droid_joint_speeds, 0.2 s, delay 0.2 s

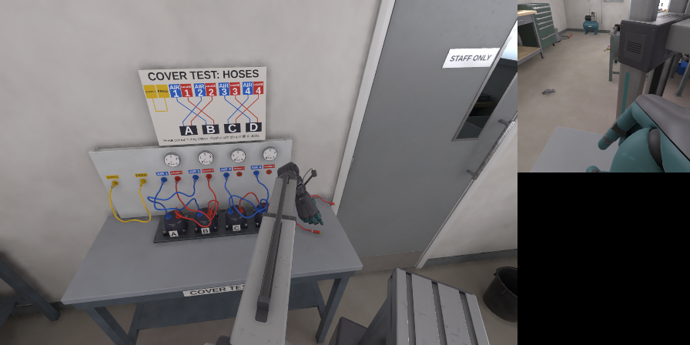R joints 76 87 181 141 114 -6, 51 -609 1002, -50 -31 -81, -45 89 -7, 8, tips 15 29 122, 15 67 123, 6 36 87, -9 31 78, -19 32 71. Torso joints 699. Base. Head -64 35. Camera -10 90 1696, 35 -74 -58, -90 -43 0

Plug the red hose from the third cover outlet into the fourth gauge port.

[-0.02, -0.18, 0.092, 0.16, 0.00, 0.15, 0.91, 0.000, 0.000, 0.000, 0.000, 0.000, 0.000, 0.000, 0.000, 0.000, 0.000, 0.000, 0.000, 0.000, 0.000, 0.000, 0.000, 0.000, 0.000, 0.00, 0.00, 0.00]
